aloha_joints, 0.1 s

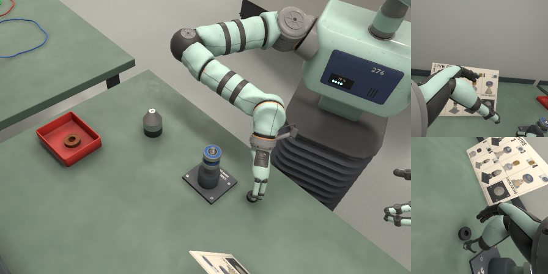R joints 77 65 -73 128 71 -80 94, 466 -130 57, 0 -1 -100, 95 30 -1, 56, tips 13 5 105, 20 73 105, 6 74 105. L joints 70 53 -18 102 101 -77 91, 563 97 348, 0 -84 -55, -100 5 -8, 81, tips 13 10 103, 18 -89 104, 3 -89 105. Torso joints 222. Base. Camera 993 -79 806, -61 -25 -75, -46 88 8
[1.223, 0.920, -0.315, 1.779, 1.758, -1.335, 1.581, 1.00, 0.013, 0.010, 0.103, 0.018, -0.089, 0.104, 0.003, -0.089, 0.105, 1.349, 1.137, -1.272, 2.235, 1.232, -1.402, 1.643, 0.69, 0.013, 0.005, 0.105, 0.020, 0.073, 0.105, 0.006, 0.074, 0.105, 0.222, 0.000, 0.000, 0.000]

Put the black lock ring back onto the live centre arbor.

[1.222, 0.920, -0.315, 1.780, 1.758, -1.335, 1.581, 1.00, 0.013, 0.010, 0.103, 0.018, -0.089, 0.104, 0.003, -0.089, 0.105, 1.304, 1.127, -1.278, 2.229, 1.165, -1.375, 1.642, 0.70, 0.013, 0.005, 0.105, 0.020, 0.073, 0.105, 0.006, 0.074, 0.105, 0.222, 0.000, 0.000, 0.000]
